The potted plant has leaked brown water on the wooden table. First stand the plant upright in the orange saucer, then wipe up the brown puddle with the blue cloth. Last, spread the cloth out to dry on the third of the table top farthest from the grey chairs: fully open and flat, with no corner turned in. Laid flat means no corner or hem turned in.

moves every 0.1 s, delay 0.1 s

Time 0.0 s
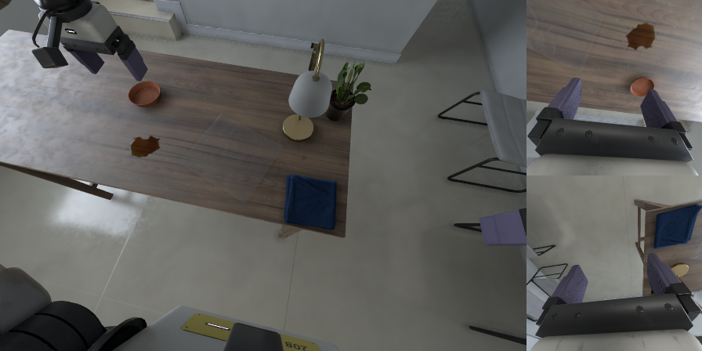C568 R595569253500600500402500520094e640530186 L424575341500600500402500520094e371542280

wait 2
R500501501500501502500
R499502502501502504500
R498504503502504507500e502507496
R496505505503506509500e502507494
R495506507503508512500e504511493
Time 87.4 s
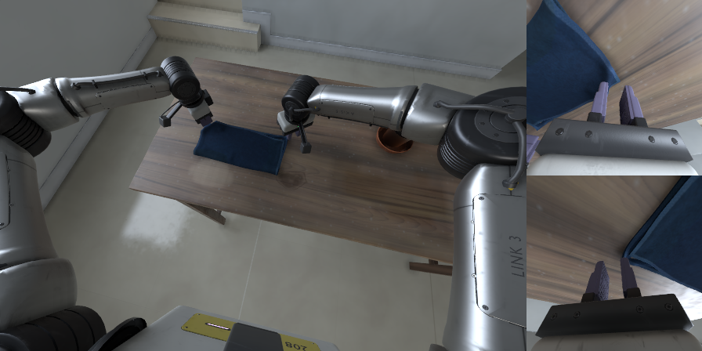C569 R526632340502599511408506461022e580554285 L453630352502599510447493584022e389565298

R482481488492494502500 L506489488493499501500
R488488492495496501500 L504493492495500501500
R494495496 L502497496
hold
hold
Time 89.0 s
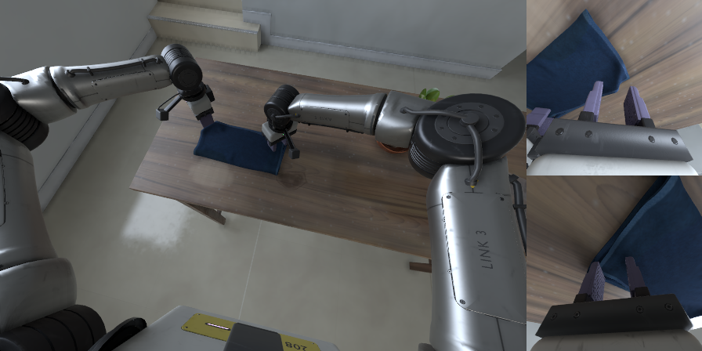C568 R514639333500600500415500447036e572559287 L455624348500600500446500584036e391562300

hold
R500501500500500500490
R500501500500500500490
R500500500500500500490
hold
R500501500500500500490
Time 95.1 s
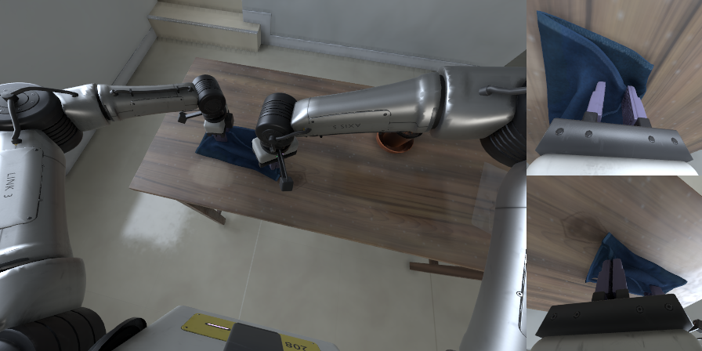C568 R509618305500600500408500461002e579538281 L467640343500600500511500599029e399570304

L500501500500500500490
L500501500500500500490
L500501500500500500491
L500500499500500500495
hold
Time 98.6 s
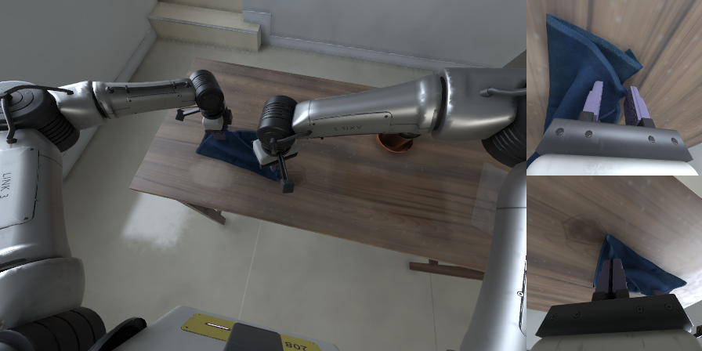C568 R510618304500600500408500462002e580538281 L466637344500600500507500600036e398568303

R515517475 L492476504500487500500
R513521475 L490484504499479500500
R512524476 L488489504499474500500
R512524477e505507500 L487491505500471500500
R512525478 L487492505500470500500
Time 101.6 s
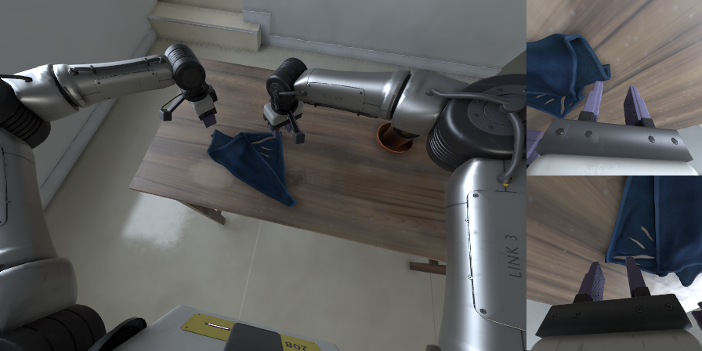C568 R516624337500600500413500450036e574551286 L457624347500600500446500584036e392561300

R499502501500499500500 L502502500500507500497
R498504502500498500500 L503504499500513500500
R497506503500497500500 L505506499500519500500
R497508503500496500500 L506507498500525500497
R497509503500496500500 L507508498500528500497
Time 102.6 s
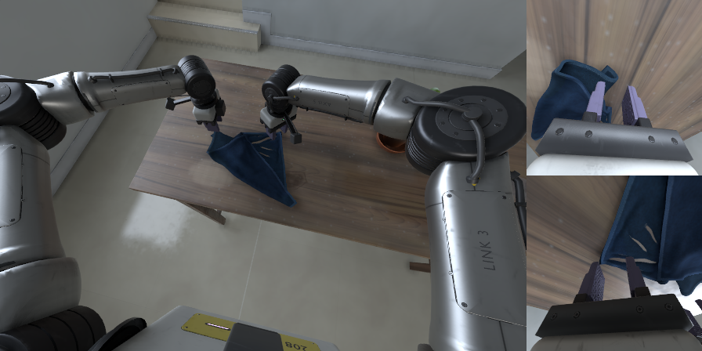C568 R513631339500600500419500442036e570556287 L462630346500600500517500599027e396565302

R498513503500497500500 L505512499500520500500
R499515502 L503515499500513500500
R499516501 L502516499501507500500
R499517500 L501516499501503500500
R500515500 L500515500500501500500
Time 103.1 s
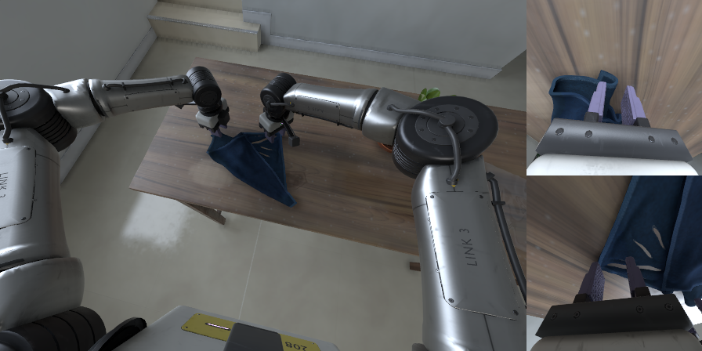C568 R512638341500600499421499439036e567561288 L464637345500600500542500591027e398568303

R500510500 L500510500
R500504500501500500464 L500504500500500500473
hold
hold
hold
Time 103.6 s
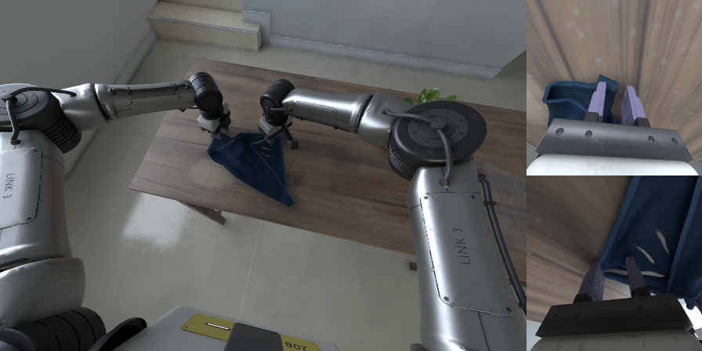C568 R512641341500600500421500439036e567564288 L465640345500600500543500590027e398570303

hold
hold
hold
hold
hold
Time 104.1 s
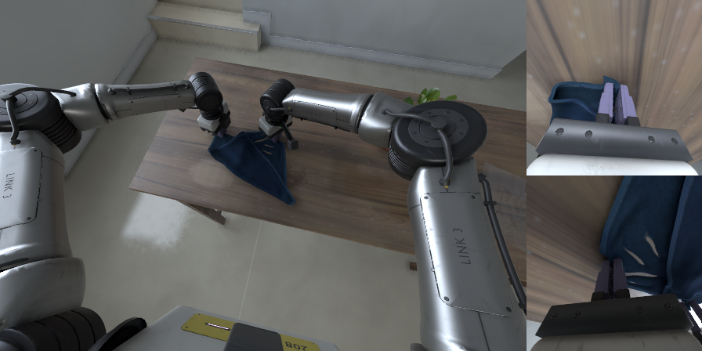C568 R512641341500600500421500439004e567564288 L465640345500600500543500590005e398570303

hold
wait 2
R501499499 L498498499500498500500
R502493497500502500500 L497493499500497500500
R502484495500504500500 L495484499500494500500
R501474494500506500500 L494475498500492500500e492485497
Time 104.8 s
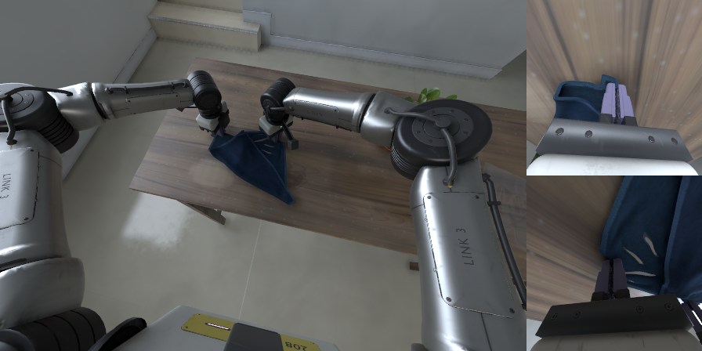C569 R512639340500600500420500441004e568563288 L464638345500600500541500591003e398569303

R500466492499507500500 L492467497500489500500
R499460489499507500500e508469495 L490462495500488500500
R499457484500507500500e510465493 L490458491500488500500
R498454480500506500500e511464491 L490454487500489500500
R497452477499505500500e510463489 L490451483499489500500
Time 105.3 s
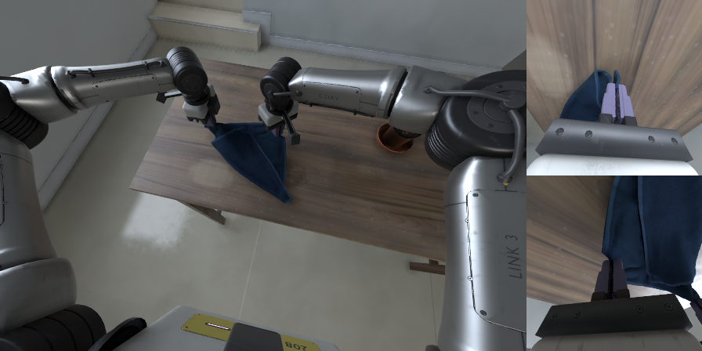C568 R512620334500600501413500450004e572549286 L459620342500600501523499597003e392561300

R496449474499504500500e509464488 L489449480499489500500
R495448472499503500500e509464486 L489448478499489501500
R495448471499503500500 L489449477499489501500
R494450470500503499500 L490451475500489500500
R494453469500503499500 L490453473500489500500e486481484
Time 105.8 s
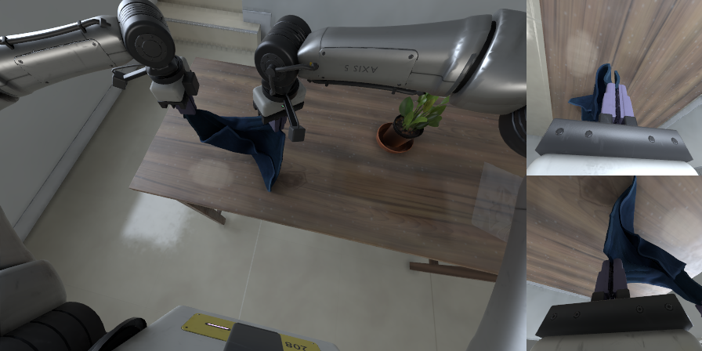C569 R510594320500600500410500456004e577531279 L454594331500600500504500600003e383550293

R494456466499503500500 L490456470499490500500e486481483
R494458464 L490458467499491500500e487482483
R493461461499502500500 L490462464499492500500
R492464460500502500500 L491464462500492500500
R493467460500502500500e502475480 L491467461499492500500
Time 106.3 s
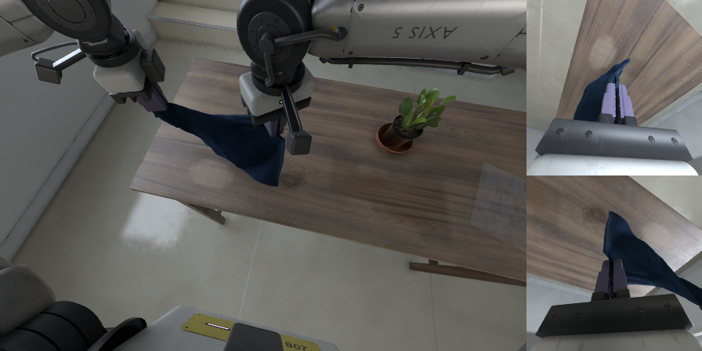C568 R507573302500600500409500459004e580516270 L449573315500600501488499599003e375542284

R494469463499502500500e501476480 L491469464499493500500
R495476471 L493476472499495500500
R496484481 L496484482499496500500
R498493491 L498492491
hold
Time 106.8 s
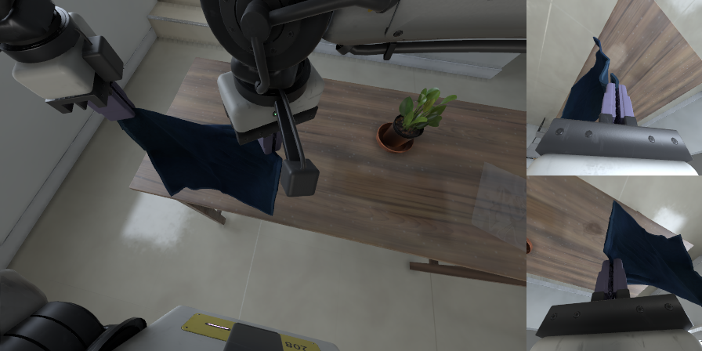C569 R504561287500600500408500461004e581506262 L446560301500600500479500598003e371537277

L500500500
hold
hold
hold
hold
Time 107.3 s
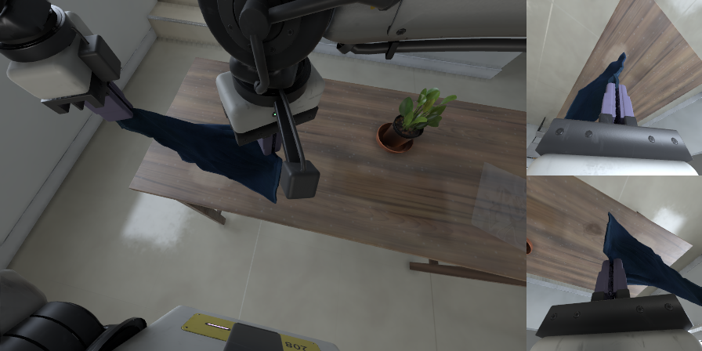C568 R504560287500600500408500461004e581505262 L446560300500600500478500598003e371537277

R501504503 L500505503500499501500
R502510507499501500500 L501511507
R504521513498501500500 L503521514498498501500
R505530519498500501500 L504529520498497500500e505508509
R506536526498500501500 L506536526498496500500e506510511
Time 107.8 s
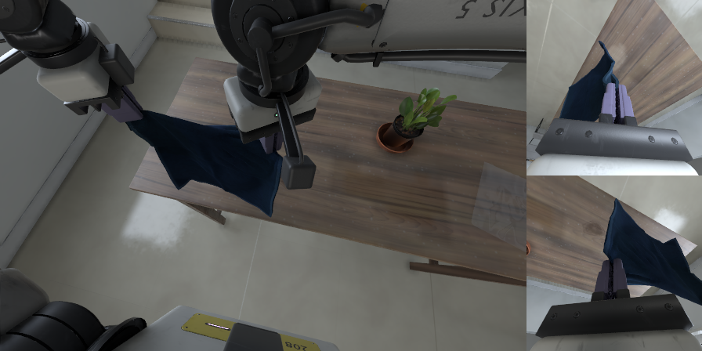C569 R505566291500600498408499461004e581508264 L446566304499600498477502597003e371538278

R508538531 L506538531499497500500e510511514
R509538535 L507538535500498500500e512512516
R509536538502500500500 L508535538502499500500
R509534539503500499500e495521514 L509533540503499499500
R510533540504500499500e493519513 L509533541504499499500
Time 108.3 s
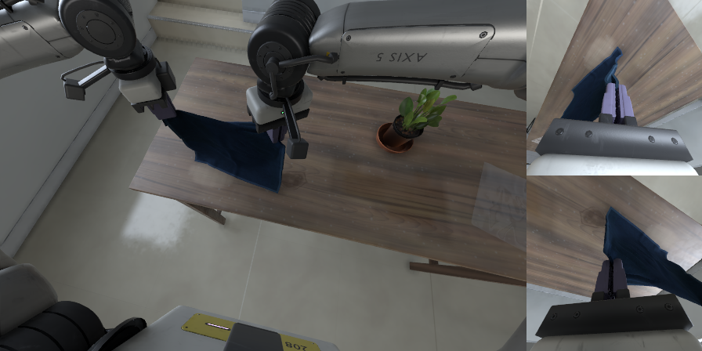C568 R509585308499600497408498461004e581521273 L450585321499600497473503596003e376544285

R510532540505500499500 L508532540506499499500
R509532539506501499500 L508532539507500499500
R509531538507501498500 L508531538507500498500
R509531537508500498500 L508531538507500498500
R509530537508500498500 L508530537508500499500
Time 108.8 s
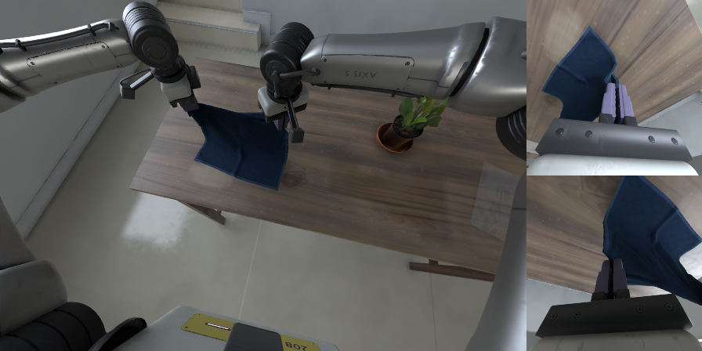C569 R513602327501600506408504461004e578532280 L455601341502600506473495596003e384551294

R509529536508500498500 L508529536509499499500e516510512
R509527536508500498500e489518508 L508528536509499498500
R508527536508500498500e487518508 L508526536509500498500
R508525536509501498500 L507525536509500498500
R508524535509501498500 L507524535509500498500
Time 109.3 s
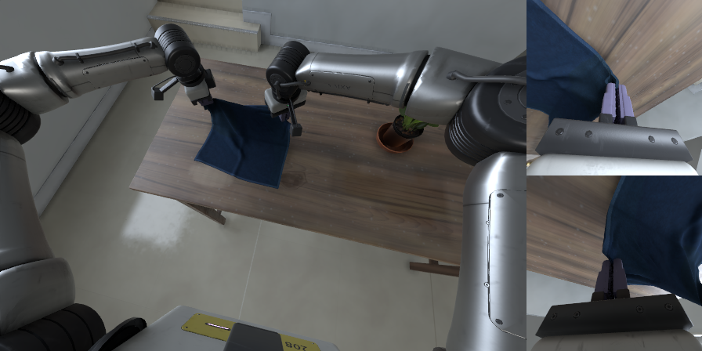C569 R517616346504598519408511462004e573542284 L459616359504598519473483595003e392557300

R508522533509500498500 L507522533508500498500
R508521530508500498500 L507520531508500498500
R506515524506500498500 L505515525506499499500
R504509516504500499500 L503510516505499499500
R502504508 L501503508
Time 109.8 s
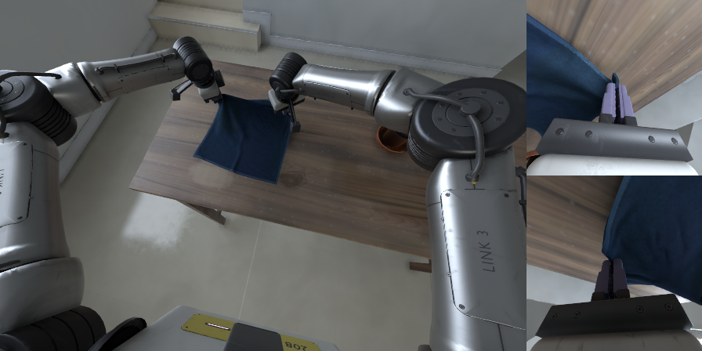C569 R521626360507595530409518464004e567553287 L462626373507595530472473592003e400565304

L500501503
hold
hold
hold
R501502501 L498502502502500503500
R501506502 L497506505504499506500
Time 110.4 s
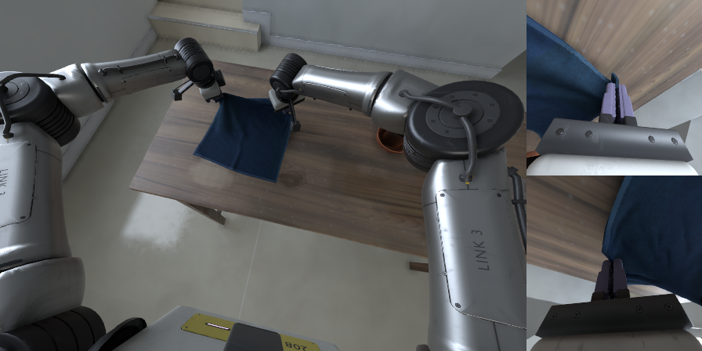C569 R521627361507595531409518464004e567554288 L462627375507594532472471592003e401565305

R501512503 L495512508507498511500
R501515503 L492516509509497514500e514500506
R501516502 L493516504508497512500e511500505
R502514501 L495514499506498508500
R502512499 L497514493
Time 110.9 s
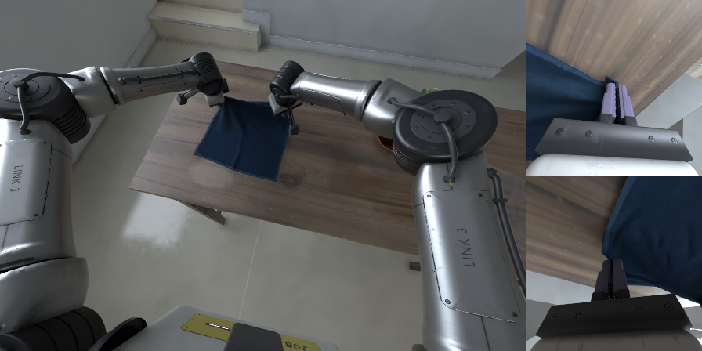C568 R521633362506595531409518464004e565559288 L460633377490590542476457587003e406566307

R502510498 L498513491
R502508498 L498509492
R502505499 L498506494
hold
R502501500
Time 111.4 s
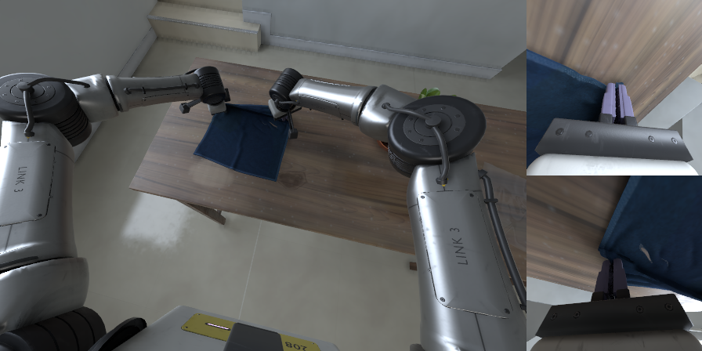C568 R521637362506595532409518464004e565561288 L460638373488589544476455586003e405567306

hold
R501501499
hold
R502500500 L498502501497499500500
R503500501499501499500 L497503503492499499500
R505500503498501500500 L496504507484499496500
R506501504497500500518 L495504510478499494531
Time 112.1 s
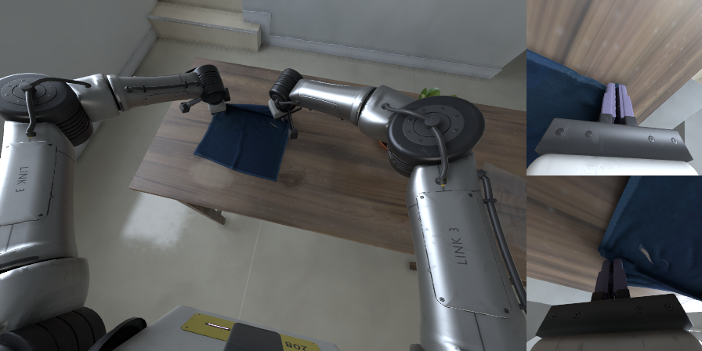C569 R521637362507595531408518464004e565562288 L460638374489591540476459588003e406568307

R507501504497500500500 L494505509475500494500
R507501503497501499500 L494506507476500494500
R507501501498501499500 L495505503485499496500
R503500500 L498504500494499498500
L499504499
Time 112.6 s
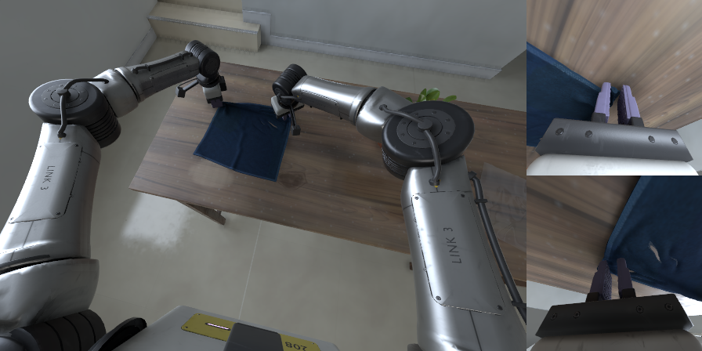C568 R523637364506596527408516464018e564564288 L459640378499600505473495596020e415573309

L499504501
L499504503
L498504505
L498504506
R501500500 L498503506
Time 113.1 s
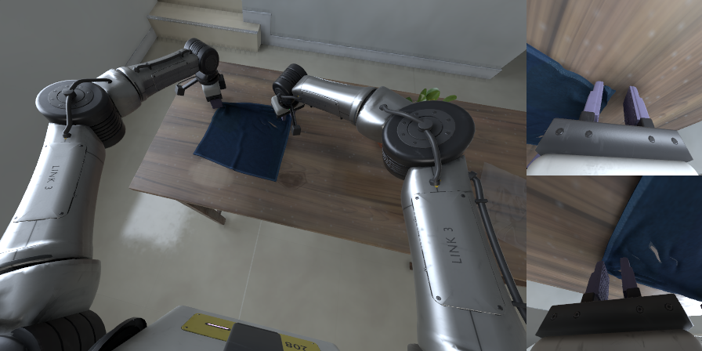C568 R523637364506596527408516463022e564564288 L458640380499600504473496596035e417574310

R505500502 L499499504
R510500505 L499495503
R516499508500501500500 L499488503
R519496510499502501500 L497482505e500488500
R520488510498506502500 L492474506500500500500e498484501
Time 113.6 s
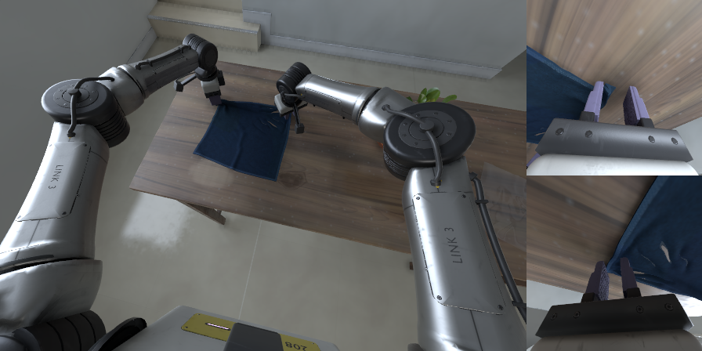C569 R527637365506596527408516464022e565565288 L457637382499600504473496596034e419573310

R518480507496511504500 L487470505
R517474495495514504500 L479469499499496500500
R517472481494514504500 L473471491499492500500
R518473465493513504500 L467476483499487500500
R517475453492512503500e543464484 L465480476499485499500
